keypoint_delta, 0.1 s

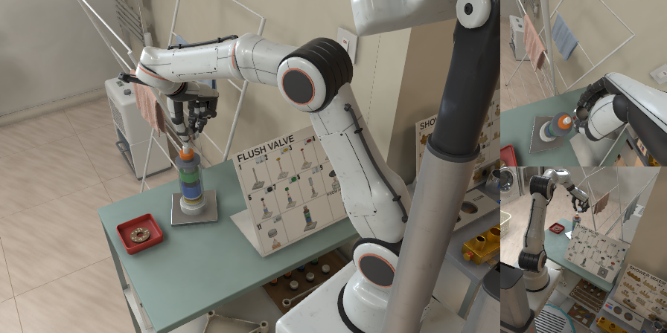R -186 742 1096, -1 100 0, 40 0 92, 32, tips 21 40 176, 34 94 178, 9 93 178, -14 61 79, -31 60 72. Base. Camera 1035, -2 62 78, 100 3 0

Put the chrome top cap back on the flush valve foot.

R496500498506501514495500487t503532490i497484496m500485494r500500500l501500500 B500500500
